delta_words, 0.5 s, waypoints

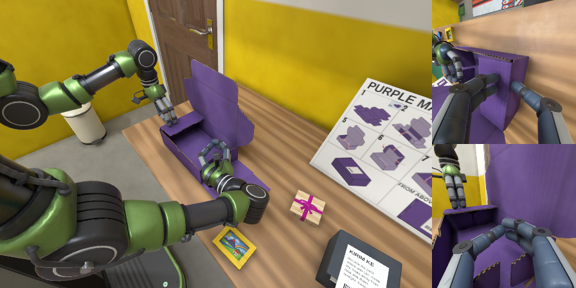R -23 469 455, -11 1 99, 99 -11 12, 0, tips 0 -6 141, 12 5 144, -12 9 144. L -184 464 572, 39 79 -48, -49 62 61, 22, tips 0 21 146, 12 -18 147, -12 -18 146. Base. Camera 1371, -2 71 70, 100 3 0

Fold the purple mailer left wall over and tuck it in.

R left 2 down 5 near 1 tipaway 1 tipleft 1 open 7t500494504i500506502m500503502 L right 4 down 2 near 2 tipaway 1 tipleft 1 close 4t500497500i500500500m500499500 B500500499
